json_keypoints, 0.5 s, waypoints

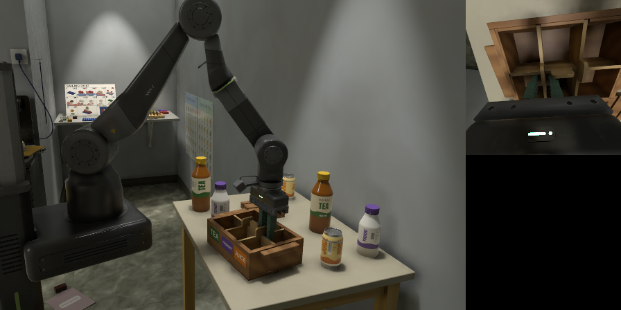R 417 -302 74, 0 0 -100, 9 100 0, 22. Base. Camera -189 -984 525, 56 79 -25, 82 -58 2
{"arm": {"points": [417.0, -302.5, 193.8, 414.7, -323.6, 73.8, 418.5, -281.4, 73.8]}, "base": [0.0, 0.0, 0.000]}

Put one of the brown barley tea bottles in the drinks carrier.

{"arm": {"points": [421.3, -271.9, 263.0, 402.3, -307.1, 143.1, 426.2, -231.5, 143.4]}}
